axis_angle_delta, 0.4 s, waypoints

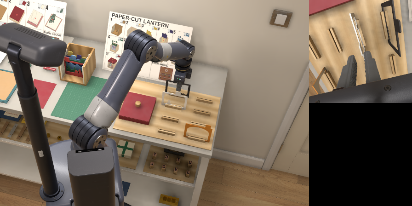R 398 -426 158, 0 1 -100, 92 -40 0, 16. Base. Camera -895 -8 1583, 64 -15 -75, -17 -98 5

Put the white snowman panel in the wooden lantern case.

position: 0.1 -0.1 -3.9; rotation: -0.64 0.77 -0.01 0.5
base: 0.0 0.0 0.0
